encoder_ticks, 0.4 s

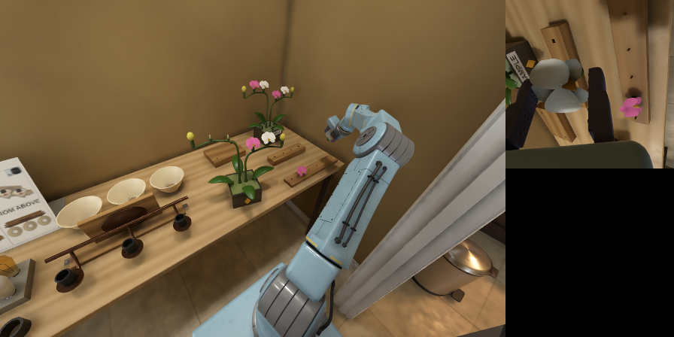R joints 80 55 35 61 -29 52 -153, 431 -631 189, 45 -23 -86, -88 5 -47, 48. Torso joints 480. Camera 9 136 695, 61 -43 -66, -58 -82 0
2956,2668,2451,2746,1718,2640,307,48,480

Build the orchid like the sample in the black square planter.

2931,2578,2440,2693,1708,2778,311,38,480
